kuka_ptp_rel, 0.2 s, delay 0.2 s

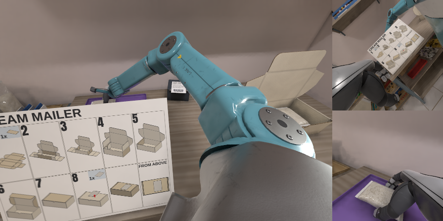R joints -63 133 38 73 45 -25 131, 714 -435 22, 43 27 -86, 64 -76 8, 66, tips 16 5 124, 21 85 125, 4 88 125. L joints 38 74 4 135 109 -76 -10, 379 242 199, 6 -12 -99, -46 88 -14, 49, tips 15 -15 124, 21 -79 125, 4 -79 126. Torso joints 197. Base. Head -62 40. Camera 157 -75 459, 36 -68 -64, -88 -47 0

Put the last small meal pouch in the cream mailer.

R: PTP_REL {A1 3.80, A2 -2.67, A3 -4.22, A4 7.43, A5 -5.74, A6 -3.33, A7 6.58}
R: GRIP(50.7)
L: PTP_REL {A1 -0.49, A2 -0.11, A3 0.13, A4 0.03, A5 -0.23, A6 0.08, A7 -0.12}
L: GRIP(49.3)
SET_torso({t1 1.4})
